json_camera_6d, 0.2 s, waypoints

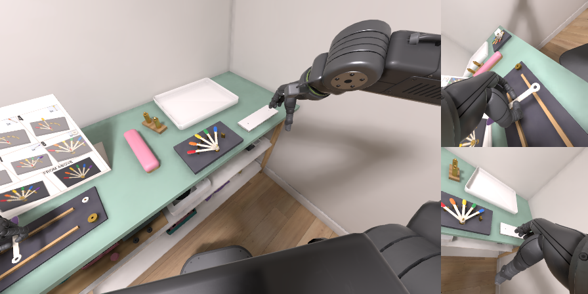R 166 -88 412, 0 64 77, -18 -76 63, 81, tips 13 -10 103, 18 89 104, 3 90 105, -11 90 102, -24 88 86. L -526 246 382, -1 64 77, -73 53 -44, 1, tips 15 -29 90, 16 -47 92, 6 -38 53, -8 -35 48, -18 -34 43. Base. Camera 1335, 0 -64 -77
{"right": {"position": [0.166, -0.088, 0.412], "rotation": [-0.983, 0.142, -0.117, -0.184, -0.757, 0.627], "gripper": 0.081, "thumb": [0.013, -0.010, 0.103], "index": [0.018, 0.089, 0.104], "middle": [0.003, 0.090, 0.105], "ring": [-0.011, 0.090, 0.102], "little": [-0.024, 0.088, 0.086]}, "left": {"position": [-0.526, 0.246, 0.382], "rotation": [0.687, 0.564, -0.459, -0.727, 0.527, -0.439], "gripper": 0.001, "thumb": [0.015, -0.029, 0.090], "index": [0.016, -0.047, 0.092], "middle": [0.006, -0.038, 0.053], "ring": [-0.008, -0.035, 0.048], "little": [-0.018, -0.034, 0.043]}, "base": [0.000, 0.000, 0.000]}

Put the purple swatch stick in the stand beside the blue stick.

{"right": {"position": [0.167, -0.088, 0.412], "rotation": [-0.983, 0.141, -0.119, -0.184, -0.758, 0.626], "gripper": 0.081, "thumb": [0.013, -0.010, 0.103], "index": [0.018, 0.089, 0.104], "middle": [0.003, 0.090, 0.105], "ring": [-0.011, 0.090, 0.102], "little": [-0.024, 0.088, 0.086]}, "left": {"position": [-0.446, 0.174, 0.390], "rotation": [0.621, 0.607, -0.496, -0.784, 0.477, -0.397], "gripper": 0.001, "thumb": [0.016, -0.033, 0.088], "index": [0.016, -0.043, 0.089], "middle": [0.006, -0.038, 0.053], "ring": [-0.008, -0.034, 0.049], "little": [-0.018, -0.034, 0.043]}, "base": [0.000, 0.000, 0.000]}
